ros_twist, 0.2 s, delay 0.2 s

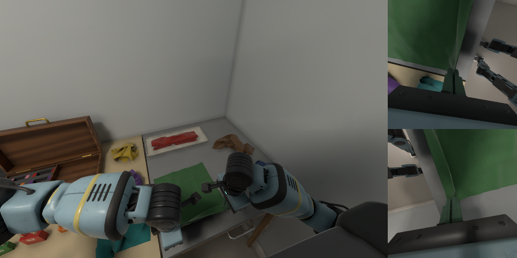R 361 -212 871, 4 0 -100, 100 6 4, 2. L 340 -7 874, 11 2 -99, -99 -6 -11, 2. Base. Head -17 37. Camera 158 -26 1397, 76 -24 -60, -30 -96 0

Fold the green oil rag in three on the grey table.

right_twist: {linear: {x: 0.053, y: 0.003, z: 0.020}, angular: {x: -0.04, y: 0.40, z: 0.04}}
right_gripper: {position: 0.003}
left_twist: {linear: {x: 0.063, y: 0.002, z: 0.019}, angular: {x: -0.03, y: 0.27, z: 0.05}}
left_gripper: {position: 0.003}
cmd_vel: {linear: {x: 0.000, y: 0.000}, angular: {z: 0.00}}
head: {pan: 0.00, tilt: 0.00}
